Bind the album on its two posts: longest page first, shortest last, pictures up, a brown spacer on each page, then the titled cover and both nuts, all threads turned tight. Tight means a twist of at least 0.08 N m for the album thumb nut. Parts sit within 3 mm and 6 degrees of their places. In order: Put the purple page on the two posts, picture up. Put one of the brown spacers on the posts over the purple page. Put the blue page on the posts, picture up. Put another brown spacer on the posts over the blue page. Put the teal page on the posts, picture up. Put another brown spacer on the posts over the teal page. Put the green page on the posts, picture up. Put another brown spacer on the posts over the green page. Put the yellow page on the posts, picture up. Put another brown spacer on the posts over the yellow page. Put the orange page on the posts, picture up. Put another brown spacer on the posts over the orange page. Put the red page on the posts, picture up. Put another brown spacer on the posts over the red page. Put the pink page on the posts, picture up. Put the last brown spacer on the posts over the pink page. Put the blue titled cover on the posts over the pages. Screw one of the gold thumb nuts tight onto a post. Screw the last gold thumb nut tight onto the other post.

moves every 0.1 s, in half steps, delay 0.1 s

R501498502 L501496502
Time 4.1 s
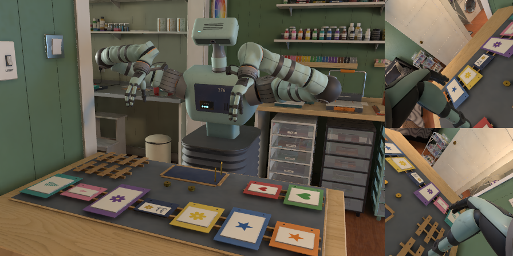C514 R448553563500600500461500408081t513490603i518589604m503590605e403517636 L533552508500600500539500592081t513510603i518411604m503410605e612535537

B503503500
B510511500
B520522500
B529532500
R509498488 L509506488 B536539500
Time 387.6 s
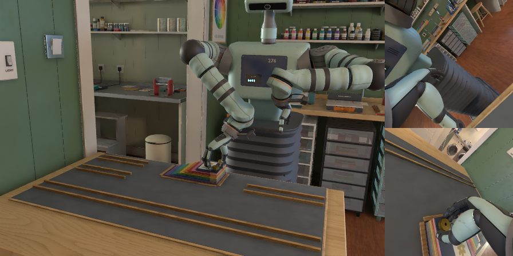C514 R520602530500600500409500459029t513518604i520560605m505560605e497505565 L578570538497600504462502408081t513525594i518396595m503396596e639520516

R501498502500498500500
hold
R500496503t500502500i500497500m500498500
Rt500504500i500495500m500496500
R498496501499504498500t500504500i500495500
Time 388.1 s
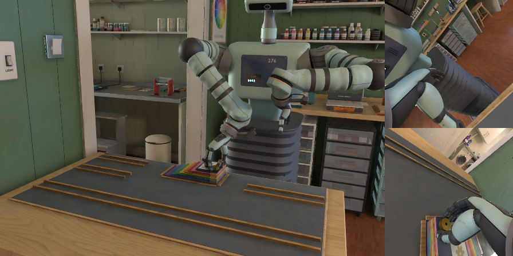C514 R520602530499600500410500456027t513519604i520558605m505559605e497505565 L578570538497600504462502408081t513525594i518396595m503396596e639520516

R498498501500510500500t500504500i500495500m500496500e496512501
R500498503500520500500t500504500i500496500m500496500
R500498503500550500500t500499500i500499500m500496500
R498498501500582500500t501503499i499497499m500499499
R501498502498596501500t501508498i499496499m500499499
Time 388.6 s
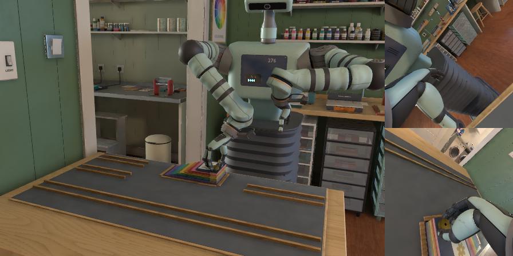C514 R519602529500600500403500475020t512522605i521554606m505555605e498508564 L578570538497600504462502408081t513525594i518396595m503396596e639520516

R502498503498598501500t502512497i499495498m500497498
R500496503499598498500t502510498
R500496503499598498500i499493498m500495498
R500498503500598500500
R501498504500596500500t501509498
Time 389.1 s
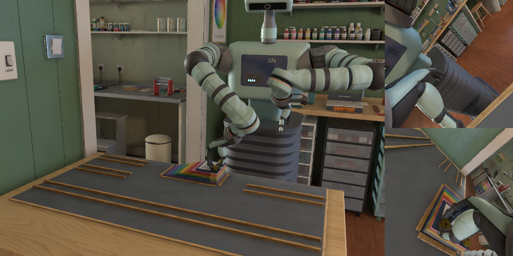C514 R520603529500600500429500570018t513524604i520554605m505555605e502520563 L578570538497600504462502408081t513525594i518396595m503396596e639520516

R500496503498596501500
R500496503497598500500e471542515
R500498503499598498500
R498498504499596498500
R499498506500596500500
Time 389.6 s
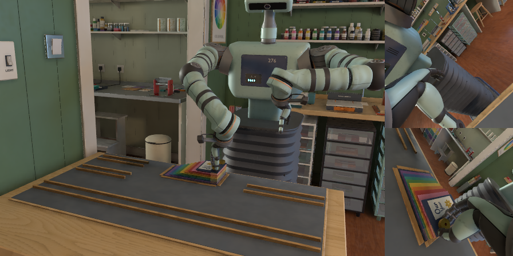C514 R520603529500600500515500599018t512524604i521554605m505555605e493530568 L578570538497600504462502408081t513525594i518396595m503396596e639520516

R501498504500598500500
R500498503500598500500
R500498503499592498500
R500496503499558498500
hold
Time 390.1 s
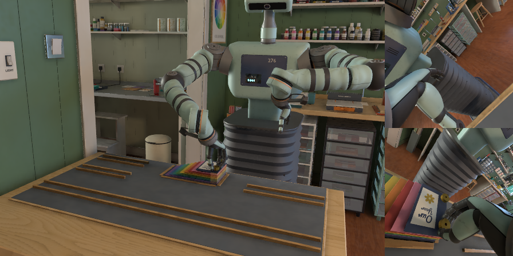C514 R520602530500600500585500553018t512523604i520553605m505555604e476539580 L578570538497600504462502408081t513525594i518396595m503396596e639520516

Rt503510497m500496499
hold
Rt502508498i499496499m500497499
R500498503500496500500t500503500i500498500m500499500
R500498503500486500500t499499500i500501500m500501500
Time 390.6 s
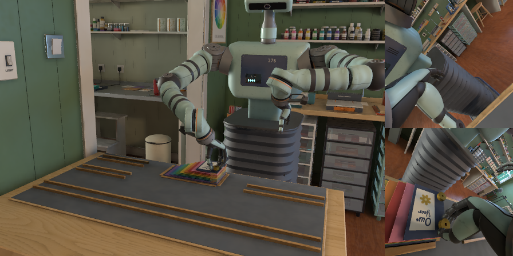C514 R520602529500600500587500550018t513523604i520553606m505555605e477539580 L578570538497600504462502408081t513525594i518396595m503396596e639520516

R501498504498452501500t499499500i500501500m500501500
R502498503498418501500t500498500i500502500m500502500
R501496502501404502500t500498500i500503500m500503500
R501494502501400502500t500497500i500504500m500503500
R501494502501400502500t499497500m500501500
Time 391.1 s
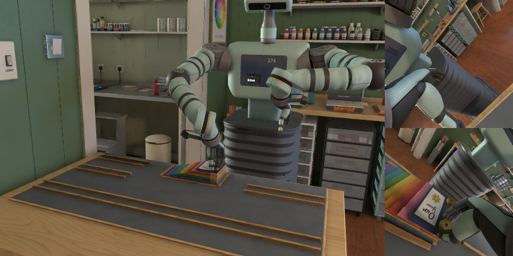C514 R520603529500600500541500591024t512520604i521556606m505558605e491530569 L578570538497600504462502408081t513525594i518396595m503396596e639520516

R501494502500400500500t500498500i500503500m500501500
R500496503498398501500
R500496503500398503500t501500500m500501500
R500496503501400502500i499501500
R500498503500402500500e506470495
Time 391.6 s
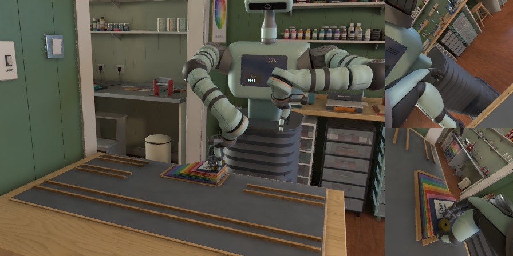C514 R520602529500600500449500586029t512518604i521560606m505560605e502521563 L578570538497600504462502408081t513525594i518396595m503396596e639520516

R500498503500402500500
R498496504500402500500
R500496503500402500500
R500496503500402500500
R500496503500402500500e478466507
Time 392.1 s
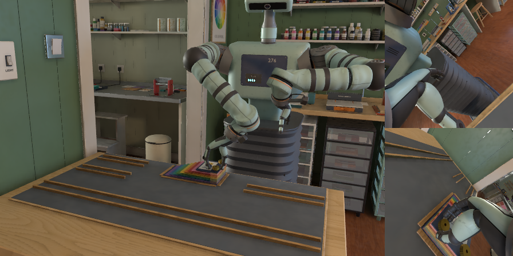C514 R520602529500600500400500509029t513518604i520560606m505560605e500510563 L578570538497600504462502408081t513525594i518396595m503396596e639520516

R500498503500408500500
R501498504500444500500
R500496503500482500500
hold
hold
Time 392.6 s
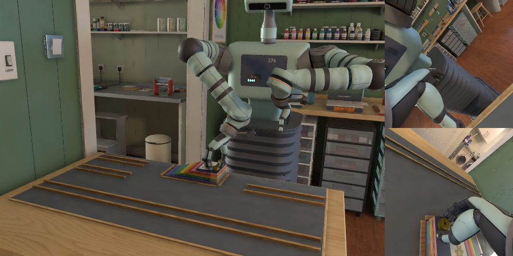C514 R520602530500600500410500456029t513518604i520560606m505560605e496505565 L578570538497600504462502408081t513525594i518396595m503396596e639520516

R500498503
hold
Rt500505500i500494500m500495500
hold
R500496503500506500500t500505500i500493499
R500496503500512500500t500505500m500495500
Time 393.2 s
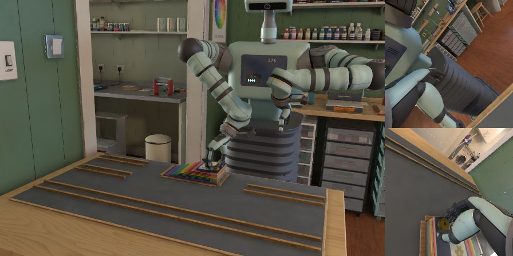C514 R520602530500600500410500457022t513522605i520556606m505556605e497505565 L578570538497600504462502408081t513525594i518396595m503396596e639520516

R500498500500534500500t500503499i500497499m500499500
R500498500499568498500t501507498i500496499m500498499
R500498503497590500500t502510497i499495499m500498498
R500496503498598501500t503510497m500497498e518544494
R500496503500600500500t503510498i499495499
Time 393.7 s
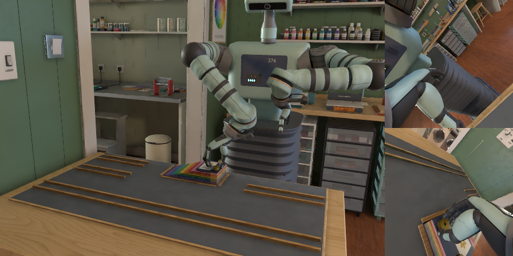C514 R520603530500600499401500511019t512523604i520555605m505554605e501513563 L578570538497600504462502408081t513525594i518396595m503396596e639520516

R500498503500598500500t503510498i499493498m500496499
R500496503500598500500
R500496503499598498500
R497498502499598498500
R498498504500596500500
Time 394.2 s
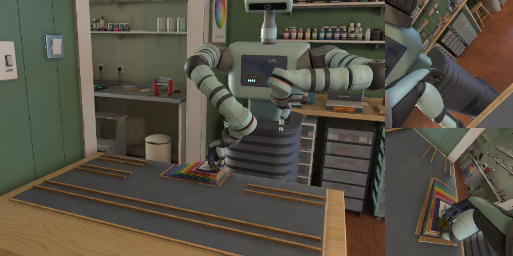C514 R520602529500600500443500582018t512523604i520554606m505554605e502521563 L578570538497600504462502408081t513525594i518396595m503396596e639520516

R498498504498596501500
R498498504498598501500
R496498505499598498500
R496498505499598498500e433542541
R498498504499598498500
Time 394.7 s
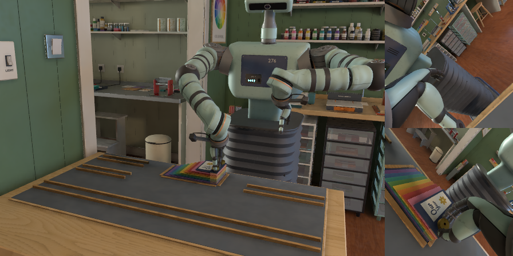C514 R520603529500600500541500591018t512522605i520554605m505553605e488533571 L578570538497600504462502408081t513525594i518396595m503396596e639520516

R498498504497598500500
R498498504498576501500
R499496506499536498500
R501496504499508498500t504512497
hold
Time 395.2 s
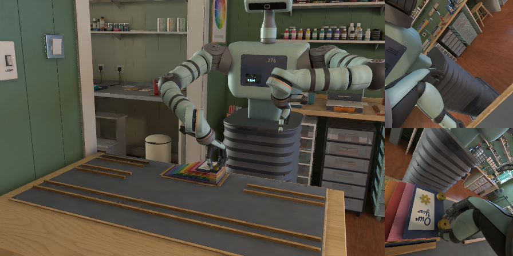C514 R520602529500600501587500549019t511523604i520554605m505554605e477539580 L578570538497600504462502408081t513525594i518396595m503396596e639520516

hold
R500498503497494500500t502506499i499497500m500498500
R500498503498484501500t499500500i500499500m500501500
R501498504498450501500t500499500i500501500
R501498504500416500500t500498500m500502500
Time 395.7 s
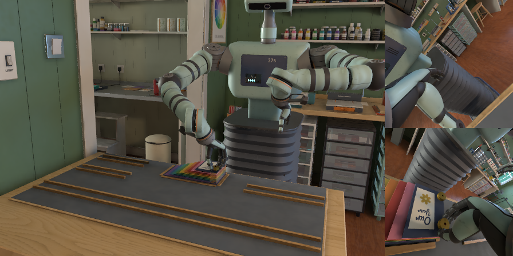C514 R520602529500600500584500554020t512522605i520555606m505554605e477538579 L578570538497600504462502408081t513525594i518396595m503396596e639520516

R501496502500402500500t500498500i500502500m500502500
R502494499498398501500t500497500i500503500m500503500
R501494502500396503500t500497500i500504500m500503500
R501496504500396503500
R500496503500398500500t500499500i500502500
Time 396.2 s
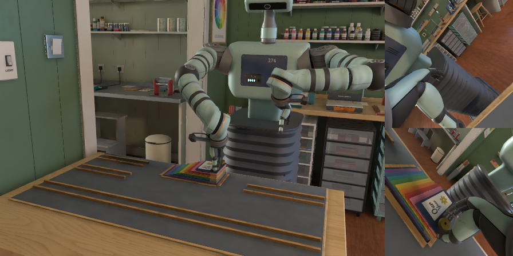C514 R520603529500600500503500600028t512518605i520558606m505558605e498527565 L578570538497600504462502408081t513525594i518396595m503396596e639520516

R500496503501398502500t501500500m500501500
R500496503501398502500
R500496503500398500500m500501500
R500496503500400500500e496466498
R500498503500400500500
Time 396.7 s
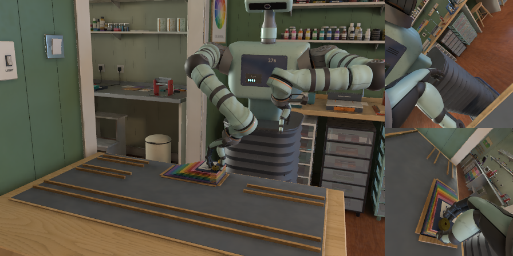C514 R520602529500600500419500558029t512518605i520560606m505560605e502516563 L578570538497600504462502408081t513525594i518396595m503396596e639520516

R500498503500400500500
R500496503500406500500
R501496504500444500500
R500496503500482500500
R498498501
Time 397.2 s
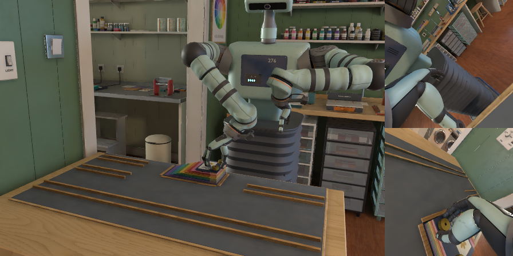C514 R520602530500600500401500488029t512518605i520560606m505560605e499509564 L578570538497600504462502408081t513525594i518396595m503396596e639520516

hold
hold
hold
Rt500506500i500494500m500495500
R500498503499502498500
R500498503499508498500t500506500i500493500m500495500
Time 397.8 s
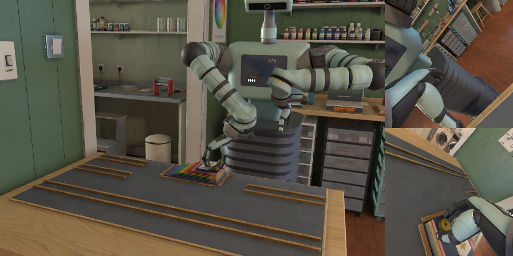C514 R520602529500600500401500488024t512520605i520557606m505558605e499509564 L578570538497600504462502408081t513525594i518396595m503396596e639520516

R500496503500520500500t500505500i500498500m500495500
R500496503500552500500t501506498i499495498m500497499
R500498503498582501500t502514495i498492497m500495497
R500498503500596500500t502519493i498489496m499492496e513546497
R501496502500600500500i498491497
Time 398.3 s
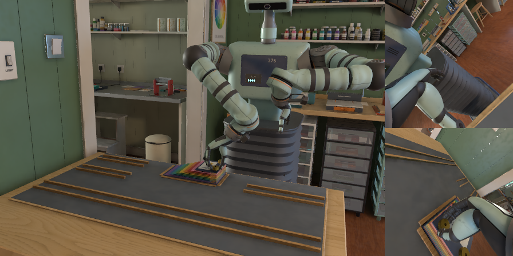C514 R520603529500600500406500535018t512524604i520554605m506555605e502515563 L578570538497600504462502408081t513525594i518396595m503396596e639520516

R500496503500600500500i498490497
R501496504499598498500
R501498504497598500500
R501498504498598501500
R501496504500598500500
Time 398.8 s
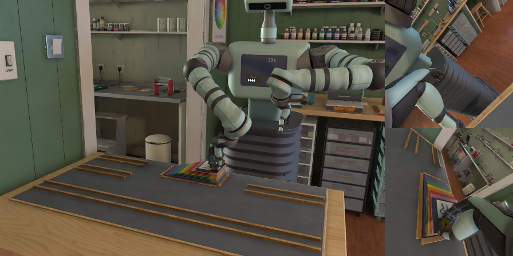C514 R520603529500600500474500597018t513525604i520554605m505555605e500526565 L578570538497600504462502408081t513525594i518396595m503396596e639520516

R501496504499598498500
R501498504499598498500e437540533
R501498504499598498500t500515495i499491497m500493497
R501496504500600500500t500513496i499492498m500494498
R501496504500594500500t500515495m500493497
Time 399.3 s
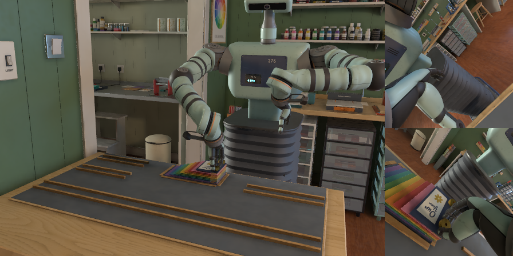C514 R520603529500600500555500584017t513524604i520554605m505555605e486533572 L578570538497600504462502408081t513525594i518396595m503396596e639521516

R501496502500558500500t501512497i499494498m500495498
R501496502500520500500t504512497m500494498
Rt506513497i499494498m500493498
Rt506516496i498493498m500492497
Rt504513497i498494499m500494498
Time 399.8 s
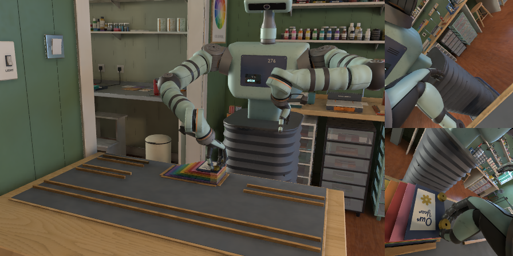C514 R520602530500600500586500551017t510524604i521553605m505555605e476539580 L578570538497600504462502408081t513525594i518396595m503396596e639520516

Rt501504499i499498499m500498499
Rt499499500i500500499m500501500
Rt500498500i500501500m500501500
Rt500498500i500502500m500502500
Rt500498500i500502500m500503500
Rt500497500i500503500m500503500
Rm500501500
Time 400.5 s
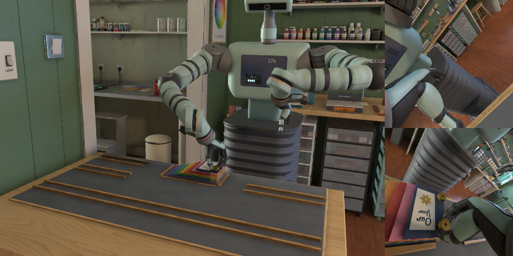C514 R520602529500600500586500551025t509520604i521557605m505560605e476539580 L578570538497600504462502408081t513525594i518396595m503396596e639521516

Rt502498500i500503500
Rt503499500i500503500
Rm500501500
Rt502500500
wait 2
R500498503500496500500i499500500
R500498503500488500500t501500500
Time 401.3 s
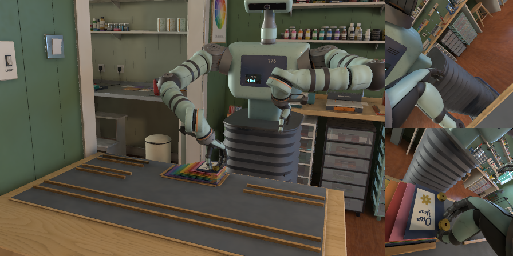C514 R520602529500600500586500552029t512519604i521560605m506560605e477538580 L578570538497600504462502408081t513525594i518396595m503396596e639521516

R501496502500460500500
R502496503500432500500
R501496502498422501500
R501496502500420500500
R501496502500418500500
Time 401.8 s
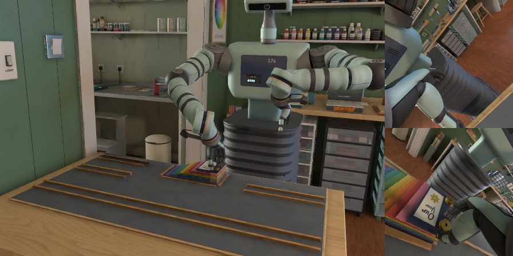C514 R520603529500600500549500587029t513519604i520560605m506560605e489532570 L578570538497600504462502408081t513525594i518396595m503396596e639520516

R500496503500424500500
R500496503500454503500
R501496504500484503500
R501496504500498500500
hold
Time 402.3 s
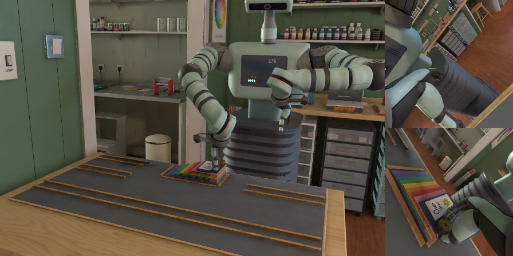C514 R520602529499600500507500600029t513519604i520560605m506560605e496528566 L578570538497600504462502408081t513525594i518396595m503396596e639520516

Rt500502500i500498500m500497500
Rt500504500i500495500m500495500
R500498503500502500500t500504500m500495500
R500498503500508500500t500504500i500495500m500495500
R500496503500518500500t500501500i500495500m500495500
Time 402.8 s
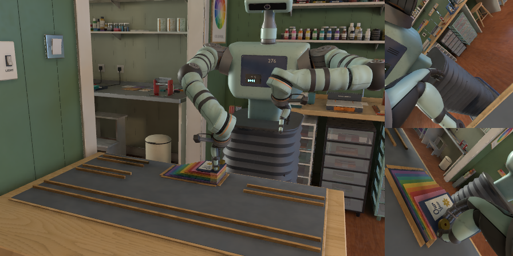C514 R520603529500600500509500600022t513522604i520556605m506556605e496528566 L578570538497600504462502408081t513525594i518396595m503396596e639521516

R498496504500542500500t500506499i500497499m500497499
R498498504497566500500t501513496i499495498m499495497
R500498503497576500500t502519494i499493497m499492496
R500498503500578500500e446538541
R501498504502578499500t505517495i499492498m500490497
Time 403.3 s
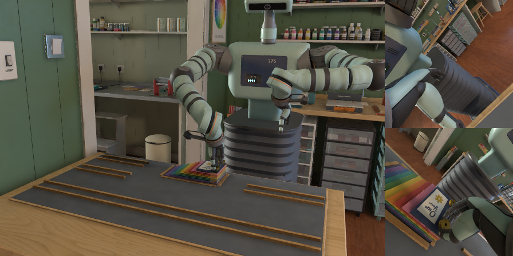C514 R520603529499600500557501582017t510525604i520554605m505555605e484534573 L578570538497600504462502408081t513525594i518396595m503396596e639520516

R501496504499574498500m500490496
R502496503499546498500t508517495
R501498502500516500500i498493498
hold
hold
